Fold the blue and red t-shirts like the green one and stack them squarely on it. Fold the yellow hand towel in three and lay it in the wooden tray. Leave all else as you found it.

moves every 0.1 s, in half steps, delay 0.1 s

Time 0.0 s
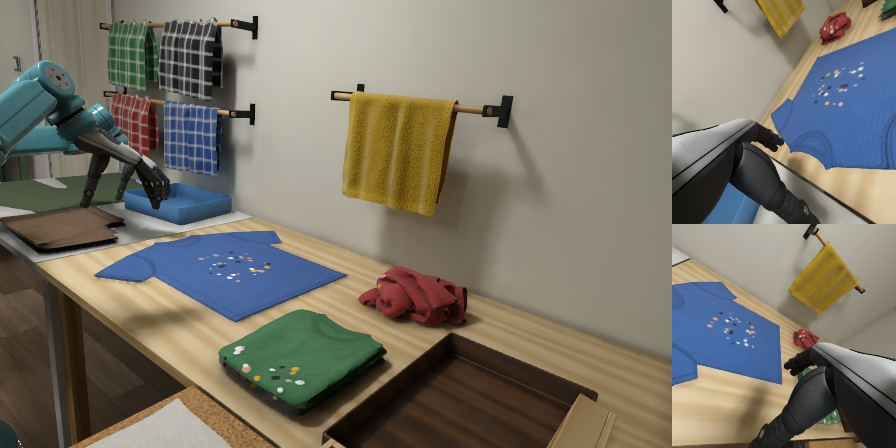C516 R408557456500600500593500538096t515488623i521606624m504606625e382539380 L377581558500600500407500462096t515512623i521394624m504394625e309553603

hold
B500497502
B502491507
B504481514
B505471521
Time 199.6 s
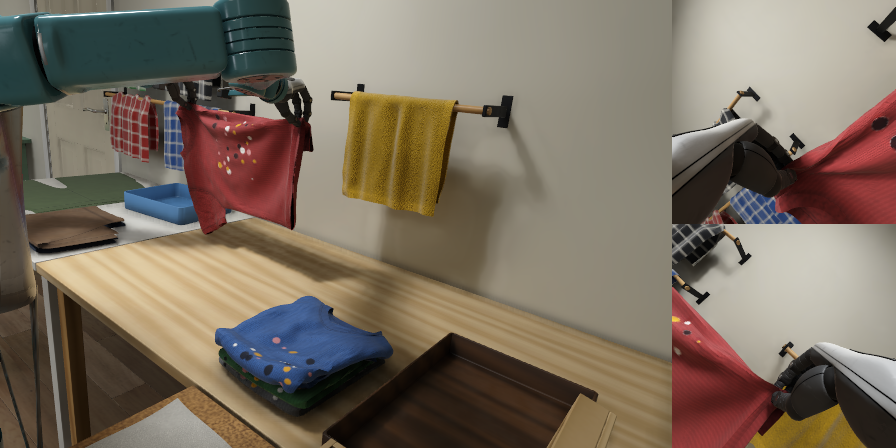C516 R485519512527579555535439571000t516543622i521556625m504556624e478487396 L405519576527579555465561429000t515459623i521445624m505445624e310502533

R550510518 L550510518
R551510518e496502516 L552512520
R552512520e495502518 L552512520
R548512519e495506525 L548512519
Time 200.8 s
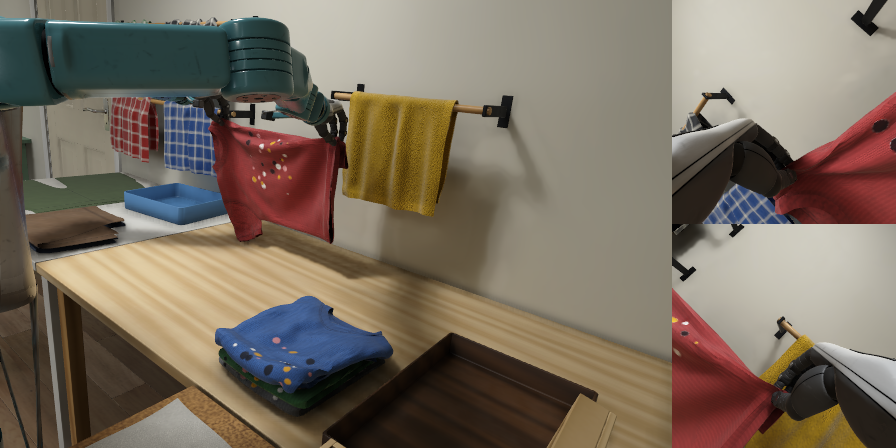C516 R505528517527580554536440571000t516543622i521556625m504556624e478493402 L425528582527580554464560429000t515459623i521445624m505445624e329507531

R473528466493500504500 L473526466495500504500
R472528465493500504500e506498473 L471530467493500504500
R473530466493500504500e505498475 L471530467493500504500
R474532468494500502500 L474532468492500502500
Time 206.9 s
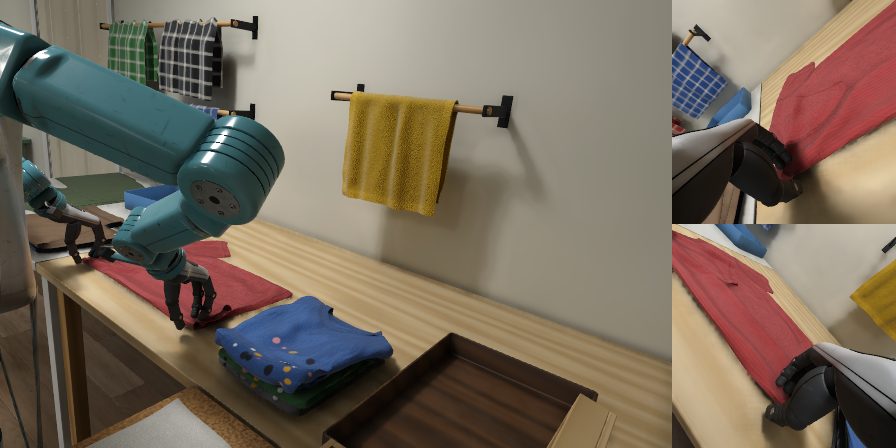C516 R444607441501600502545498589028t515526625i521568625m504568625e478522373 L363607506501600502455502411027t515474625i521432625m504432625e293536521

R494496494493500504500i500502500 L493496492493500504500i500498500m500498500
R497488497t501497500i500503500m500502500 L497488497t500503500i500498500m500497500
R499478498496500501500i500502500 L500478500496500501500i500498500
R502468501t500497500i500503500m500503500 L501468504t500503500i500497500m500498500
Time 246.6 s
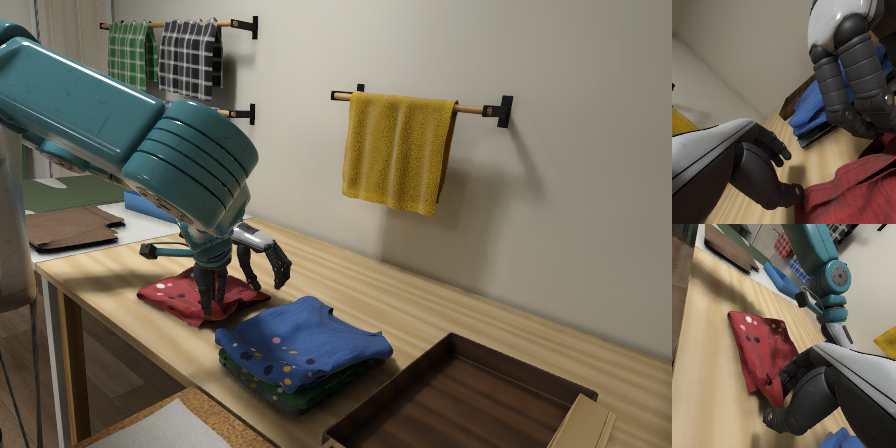C516 R455596441500600507497493600040t515519624i521574625m504574625e473518352 L476598470533594488412535531037t515479624i521427626m504427625e373538483

R504464501500514500500t500497500i500503500m500503500 L500468500498506494500t501504500i500496500m500496500
R503476503500514500500 L495476504499508498500t500502500i500498500m500499500
R502484506500516500500t500497500i500502500m500502500 L490480507500508500500t500503500i500497500m500497500
R500484506500518500500i500502500m500502500 L483480513500508500500
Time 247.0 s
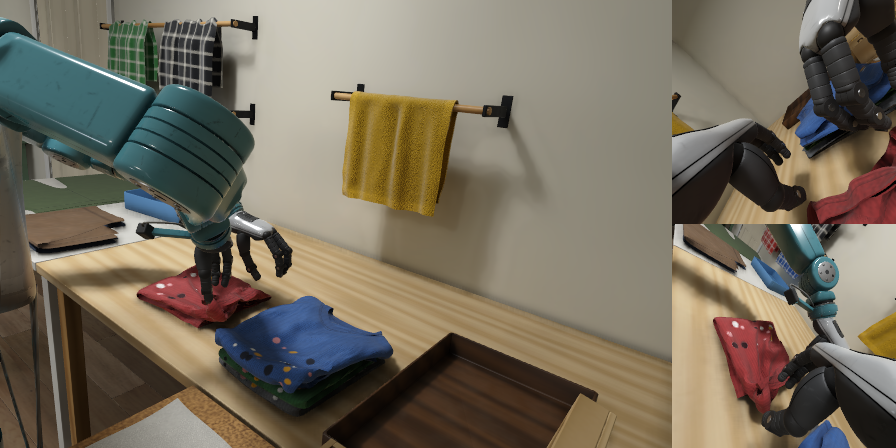C516 R456589441501600507507493600046t515516624i521577625m504578625e473515349 L476592470535593486414537535043t515483624i521424626m504424625e371537488

R499484509500518500500t500497500i500503500m500503500 L476482518501510502500t500503500i500497500m500497500
R497484511500520500500 L472482523501510502500t500502500i500498500
R497488511498522501500t500497500i500503500m500502500 L466482527501510502500t500503500i500497500m500497500
R496488514498522501500m500502500 L461484531501510502500m500498500
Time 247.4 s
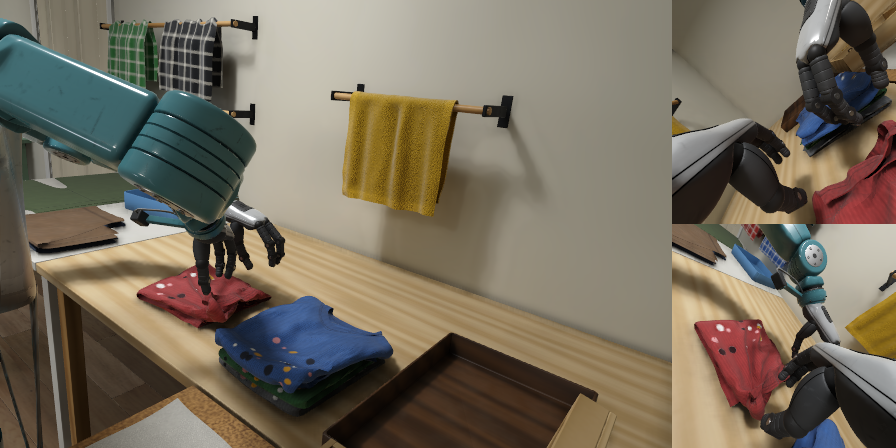C516 R455586443501600507521493598052t515514624i521580625m504580625e473516350 L471588474533593484417537541049t515485624i521421626m504421625e367536495

R495490516500524500500i500502500 L457486536501512504500t500503500i500497500m500497500e466492546
R495490516500526500500t501498500i500502500m500502500 L452486540501512504500e464490547
R493492519498528501500 L444488544502514506500t500503500i500498500m500498500e460492546
R490492522498530501500t500498500i500502500m500502500 L439490546502514506500i500498500m500498500e457492543
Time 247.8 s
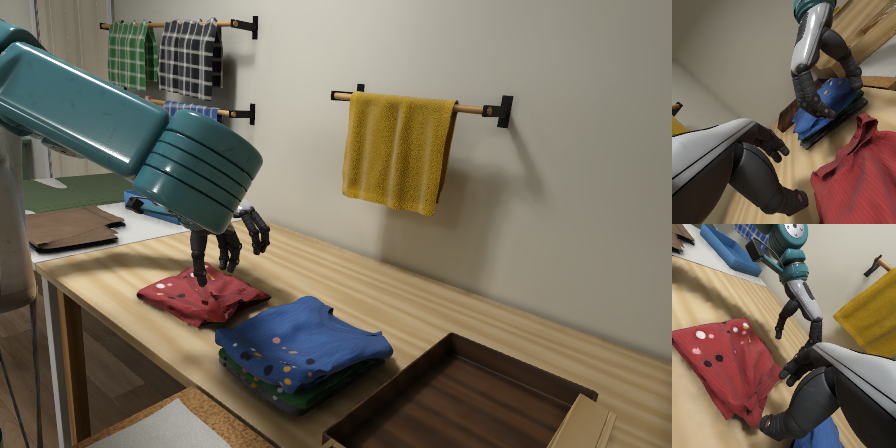C516 R454584446502600505539494592056t515511624i521583625m504582625e474520355 L461585482530594483420534549054t515488624i522418626m504418625e360535505

R487494525498532501500 L434492551504514507500e454492541
R487496527498532501500e504534561 L430492557505516509500t500502500i500498500m500498500e452490540
R485498527498534501500t500499500 L424494559505516509500e451490538
R486498529498532501500 L428496558507516508500e454488535
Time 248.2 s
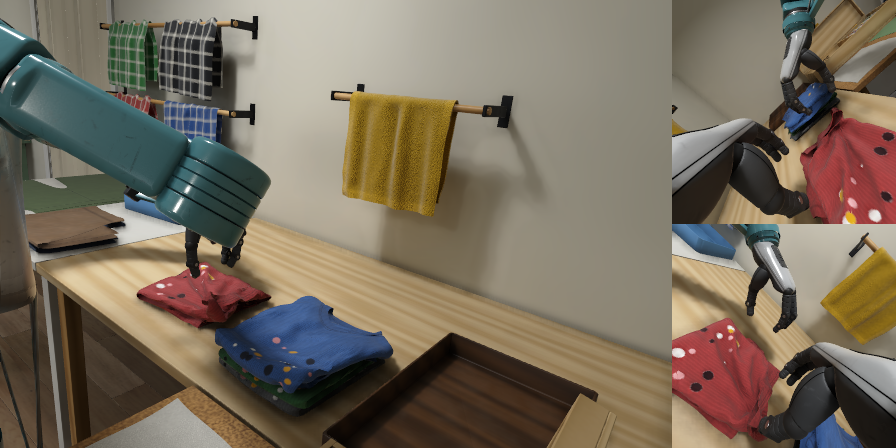C516 R452583451502600504559496580059t515510624i521584625m504584625e475527365 L446583493523596483424528558059t515490625i522416626m504416625e350533514

R489498518498520501500 L453498537504510507500e473490521
R495500506500508500500 L483500513501504504500
L500500500
hold
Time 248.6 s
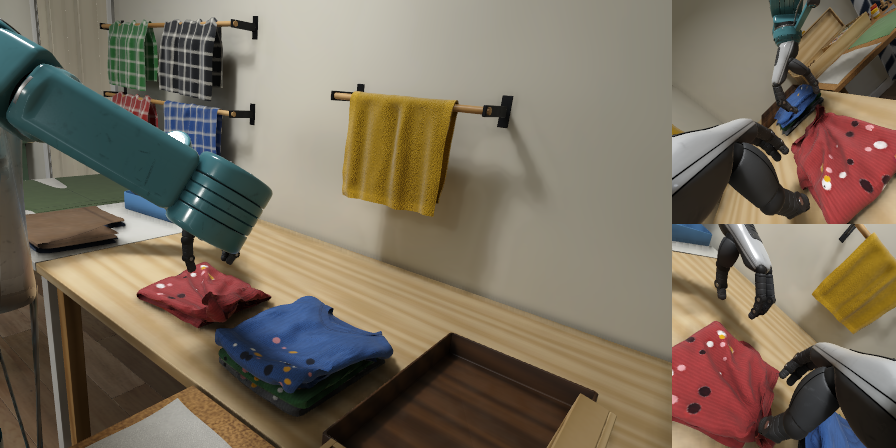C516 R450583455502600503569496572060t515510624i521584625m504584625e474532375 L438583500518597484427524563060t515491625i522416626m504416625e343531519

hold
hold
R486500509501516498500 L496502499
R472502517501530498500m500501500 L492502500501502502500
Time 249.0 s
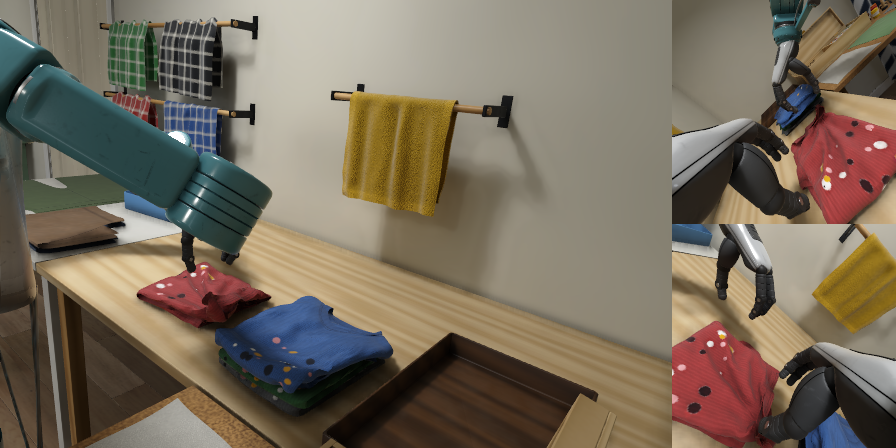C516 R450583455503600503570496571060t515510624i521584625m504584625e474533375 L438583500518597484427524563060t515491625i522416626m504416625e343531519

R465504521501536496500 L490504503
R466504519503536495500 L492506502502502501500
R467506516503536495500e467536571 L492508500502504501500
R466508519501532498500t500499500i500501500e481500583 L492508500
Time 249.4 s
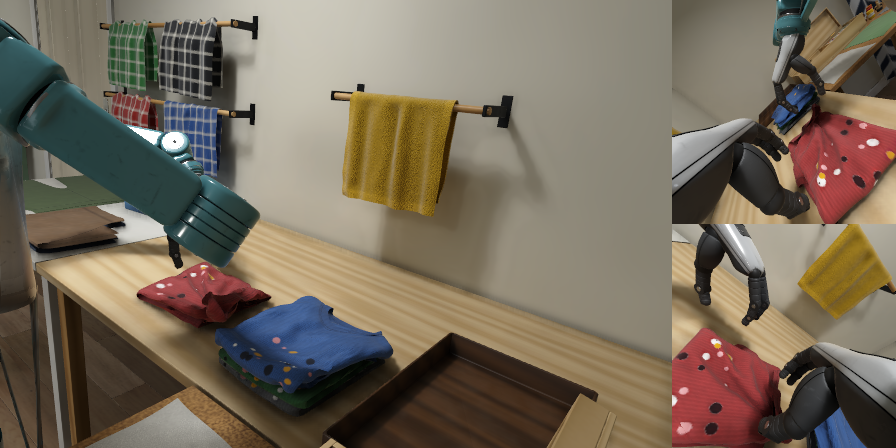C516 R443583459506600504586493551060t515510624i521584625m504585625e468542388 L436584500517597485427522565060t515491625i522416626m504416625e342531519

R467506521501526498500e509438606 L494508500
R477506513501524498500e517406610 L494508500500502500500
R484506509501524496500e502416596 L496508499
R480510510499526496500e481440587 L496510499
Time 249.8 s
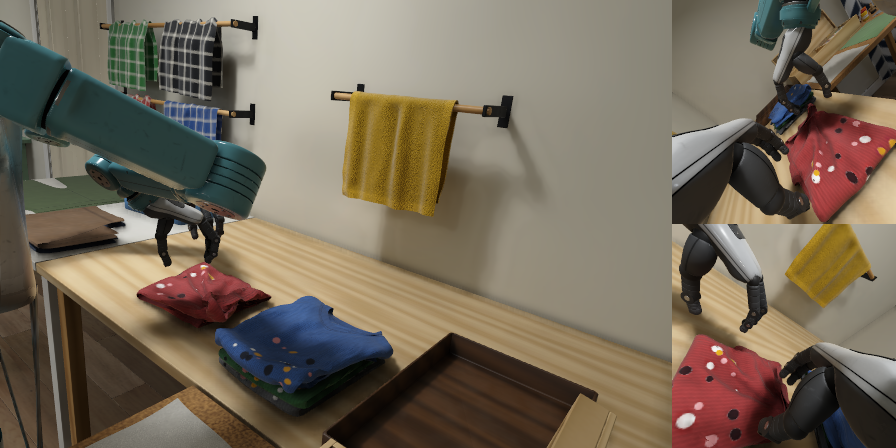C516 R437585462509599504594490533061t515509624i522585625m504585625e468533409 L434586500516598485428522566060t515491625i522416626m504416625e342532519

R475510514499528498500e469454583 L496512499501502502500
R474512516501526498500e463468572 L494514502
R474512516501526496500e459478563 L496514501t500501500i500499500m500499500
R473512515501524496500e458488553 L496514499
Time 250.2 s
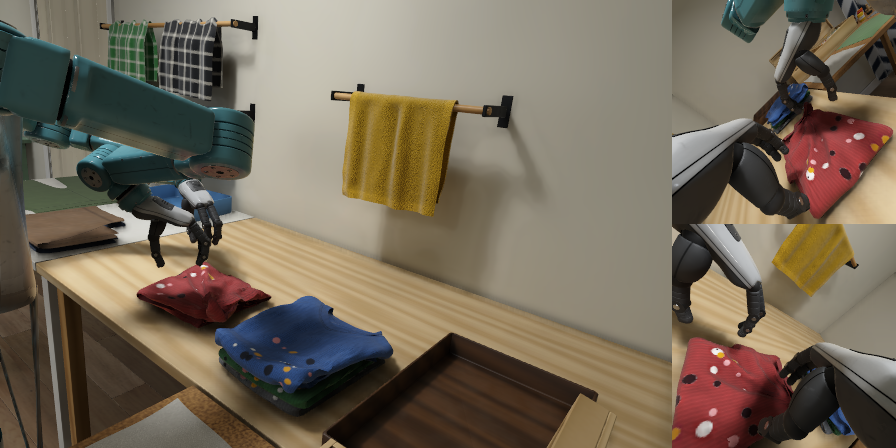C516 R432588465513599502598487514061t515509624i522585625m504585625e462523426 L433588500515598485429521567060t515491625i522416626m504416625e342533519

R473514515501522498500e459494544 L495516497502502499500
R476516516499522498500e459500538 L496518499
R477516515499520496500e460504533 L498516499
R477516513499518496500e461506529 L498516499
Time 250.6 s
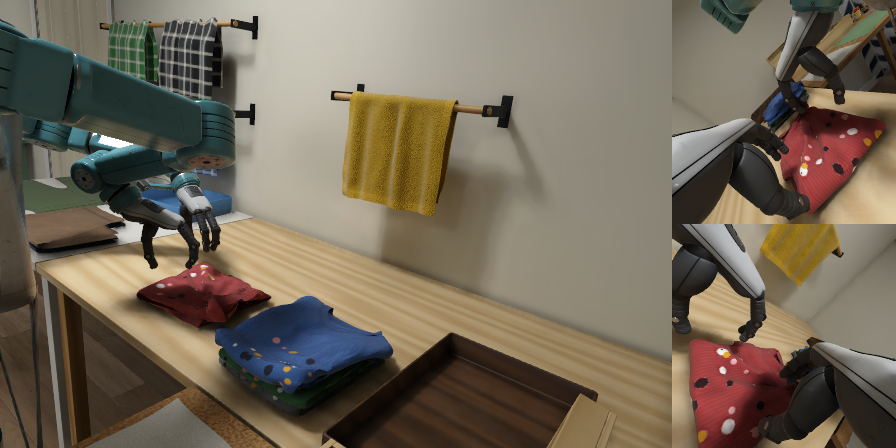C516 R427591468516599500599484497061t515509624i522585625m504585625e453522436 L432592500515598486429521568061t515491625i522415626m504415625e341535518

R476516511499518498500e463508524 L498518499
R477520513501516498500e463512522 L499520498
R477524513501516496500e460518521 L499522498
R477528513499516496500e459524517 L499526498
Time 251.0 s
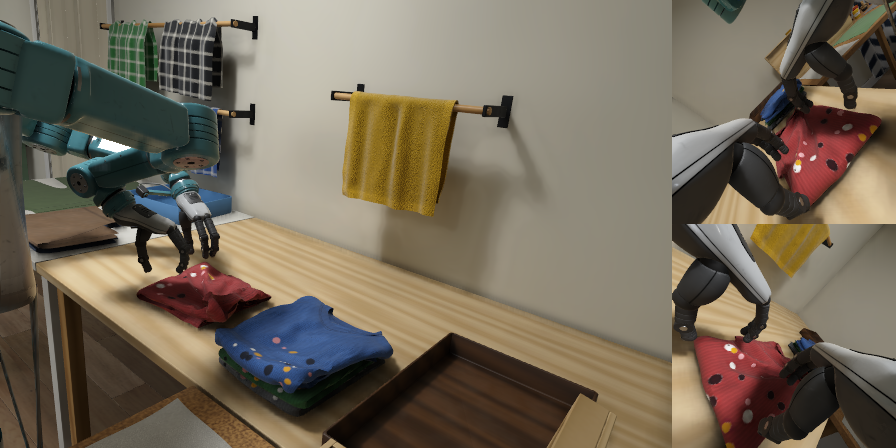C516 R422595471518598497597482485061t515509624i522585625m504585625e445523441 L432596499515598486429521568061t515491625i522415626m504415625e342536517

R479530513499514496500 L500526500
R484532509499510498500 L499526498
R491530505 L499526498
R497526503500502500500e488524493 L500524500
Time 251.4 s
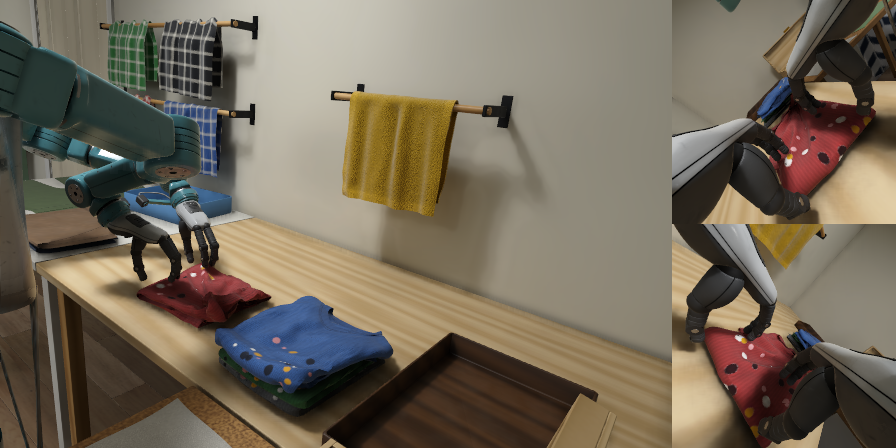C516 R418601473520598495595479476061t515509624i522585625m504585625e437529444 L432601499515598486429521568061t515491625i522415626m504415625e342539515

R498522501e493526490 L500522500
R500522500e495522489 L500520500
R500522500e495520491 L500520500
R500518500e495518491 L500518500
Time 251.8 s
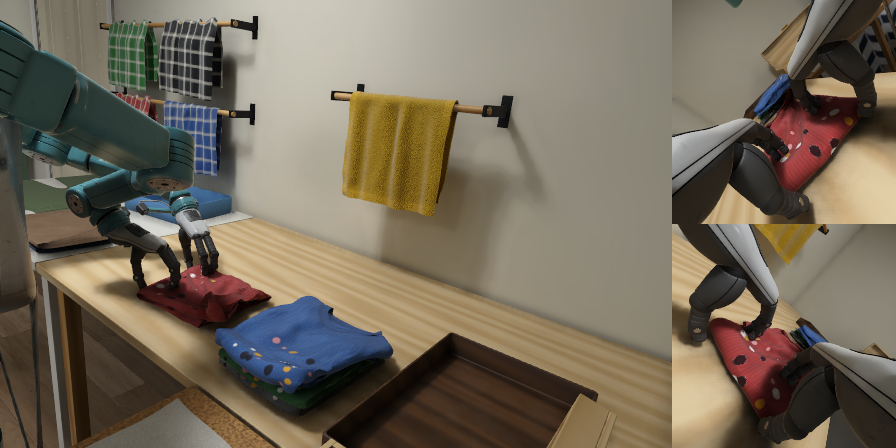C516 R418606473520598494595479475061t515509624i522585625m504585625e434534443 L432606499515598486430521568061t515491625i522415626m504415625e344541513

R500516500e496516493 L502516499
hold
hold
hold
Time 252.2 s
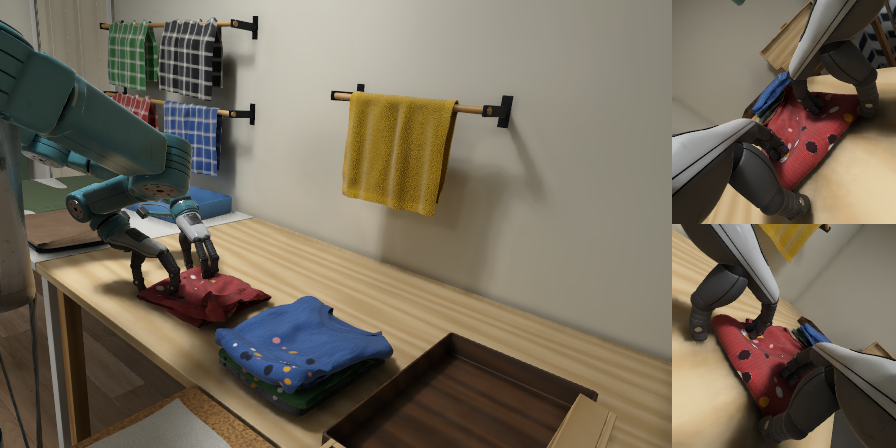C516 R418608473520598495595479475060t515510624i522585625m504585625e434536441 L432608499515598486429521568062t516492624i522415626m504415625e345542511

Rt500498500
L498506501
Rt500501500i500498500m500499500 Lt499499500
Lt500493500i499503500m500502500
Lt500487499i499508499m500505499
Lt500481498i499511499m500507499
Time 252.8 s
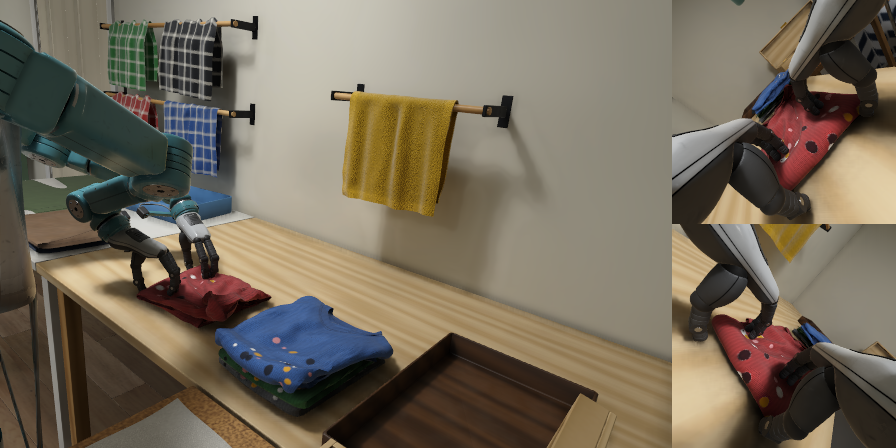C516 R418608473520598495595480475059t515510624i521584625m504584625e434536441 L432608499515598486429520568059t516490624i521416626m504416625e345542511

Rt501502500 Lt500486498i500509499m500506499
Rt501509500i499495500m501497500 Lt499507501i500497501m500500501
Rt501516499i499490499m501495499 Li501493501
Rt501517498i499489499m500494499 Lt500511501i501492500
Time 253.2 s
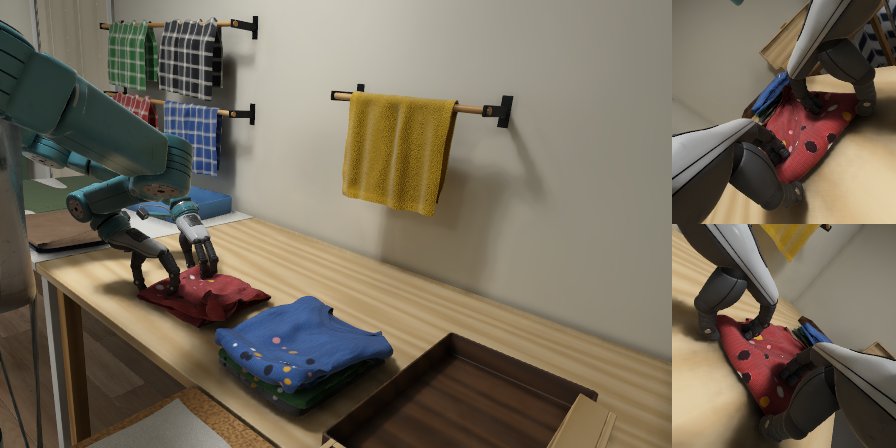C516 R418608473520598495595480475054t515513624i521581625m504583625e434537441 L432608499515598486429521568043t515480624i521422626m504420625e345543511

Rt500511499i500492499m500494499 Lt500507500i501495500
Rt500503500m500495500 Lt500506500i500499500
Rm500496500 Lt500506500i500501500
Rt500498501i500499501 Lt500506500
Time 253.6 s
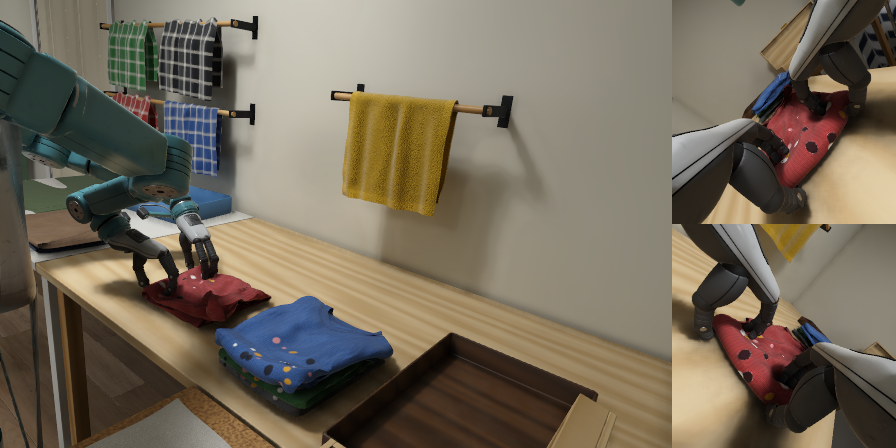C516 R418609473520598495595479475033t516526623i521572624m504576625e434537441 L432608499516598486429521568052t515485624i522417626m504419625e345542511

Ri500500501 Lt500502501i500504500m500501500
Rt500495501i500503501m500501501 Lt500496500i500502500
Rt500492500i500506500m500504500 Lt500492500i499504500m500503500
Rt499490500i500508500m500505500 Lt500501500i500501500m500501500
Rm500504500
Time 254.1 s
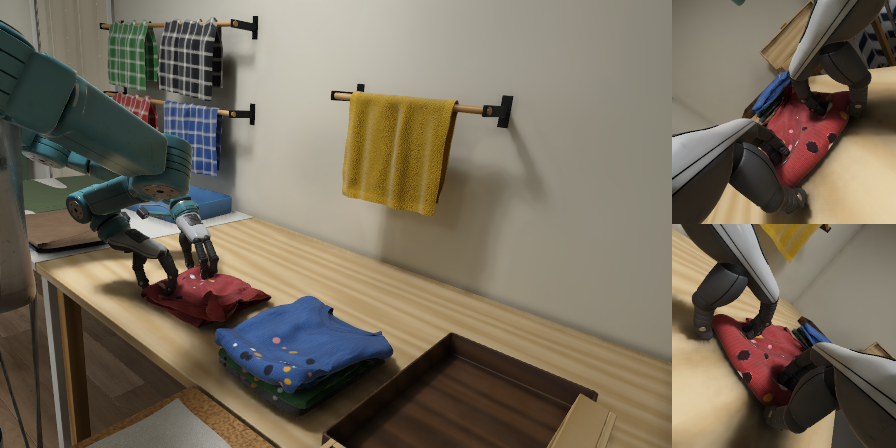C516 R418608473520598495595479475039t516521624i521574625m504576625e433537441 L432608499515598486429521568048t515484624i521420626m504420625e345542511

Rt500495500 Lm500499500
Rt500496500 Lt500505500
hold
Rt500501500i500499500 Lt500500501i500501500m500501500
Rt500506500i500497500m500499500 Lt500495500i500504500m500502500
Rt501511499i500493499m500497499 Lt501490499i499506499m500504499
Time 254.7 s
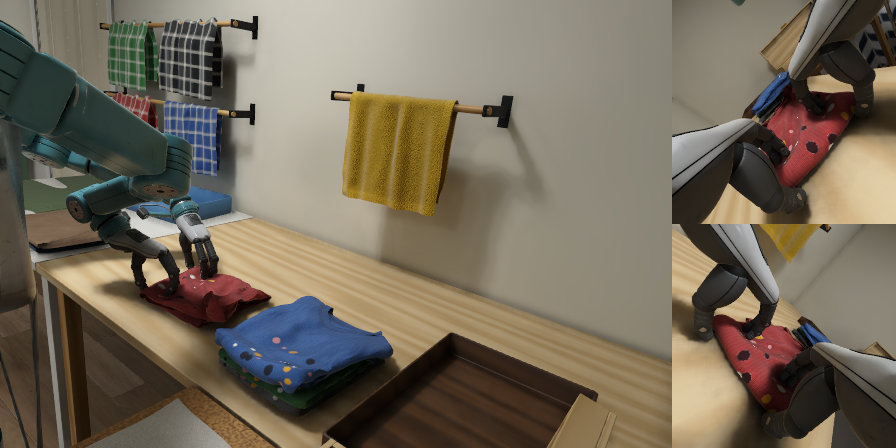C516 R418608473520598495595479475050t515515624i521580625m504580625e434537441 L432608499516598486429521568049t515484624i521421626m504421625e345542511

Rt501513498i500492499m500496499 Lt500501500i500501500m500501500
Rt501515497i500490498m500494499 Lt500501500i500501500m500502500
Rt500509499i500493500m500495500 Lt499504500
Rt500506500i500495500m500495500 Lt500502500m501500500
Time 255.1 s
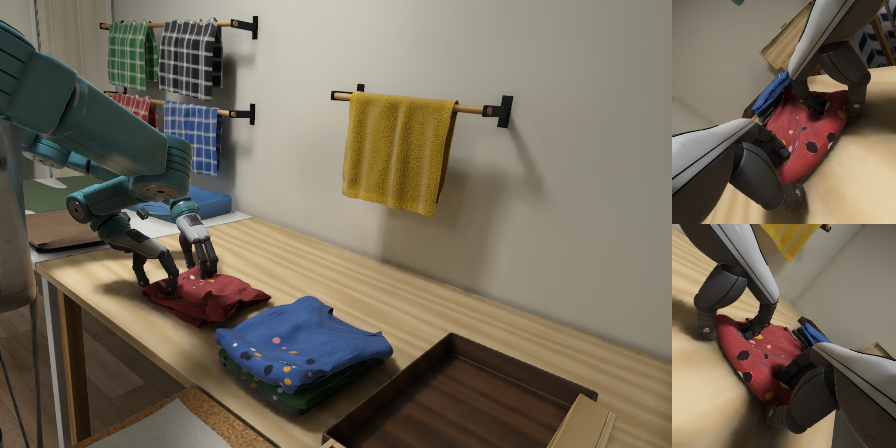C516 R418608473520598495595479475031t516528622i521571624m504576624e434537441 L432608499515598486429521568041t515480624i521424625m504423625e345543511

Rt500501501i500498501 L500502500t500495499i500504499m500502499
Rt499499501m500497500 Lt501487498i500508499m500504499
Rt499498501 Lt501482497i500511498m500506499
Rt499498501 Lt502480495i499514497m500508499
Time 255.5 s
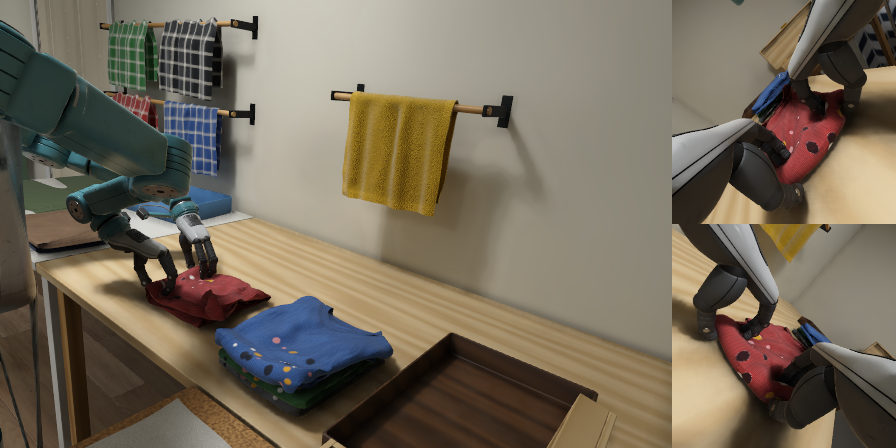C516 R418608473520598495595479475022t516532623i521567625m504571624e434537441 L432609499515598486429521568035t516476623i521427625m504425625e345543511

Rt500496501i500502500m500500501 Lt501487497m500507499
Rt500493501i500504500m500501501 Lt500496499i500505499
Rt500492501i500504501 Lt499504502i500500501m500502500
Rm500501500 Lt499506503i500499502
